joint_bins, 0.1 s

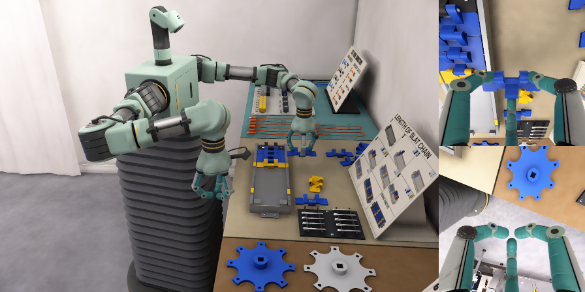R joints 122 79 -110 109 -123 122 -106, 387 -461 214, 0 0 -100, 6 -100 0, 12, tips 0 -14 132, 12 7 132, -12 7 133. L joints 82 22 -82 85 -136 115 67, 548 92 97, 0 0 -100, 74 67 0, 57, tips 0 38 146, 33 -20 146, -28 -17 145. Torso joints 396. Base. Camera 698 -1261 807, -31 84 -45, 94 33 -4

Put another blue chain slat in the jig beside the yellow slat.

128 128 128 128 128 128 128 21 128 128 128 128 128 128 128 128 128 126 124 128 142 125 132 144 75 128 128 128 128 128 128 128 128 128 128 128 128 128
